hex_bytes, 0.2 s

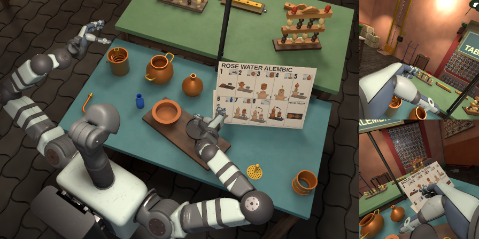R 120 1141 743, -39 39 84, 91 3 41, 81, tips 13 -10 103, 18 89 104, 3 90 105, -11 90 102. L -259 957 965, 90 25 36, 36 4 -93, 81, tips 13 10 103, 18 -89 104, 3 -89 105, -11 -90 102. Base. Camera 1427, 1 85 53, 100 -1 0

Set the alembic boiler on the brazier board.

7FF8048048008008000008008008008008008008008008008008008008008008008008008000008008008008008008008008008008008008008898D87CB
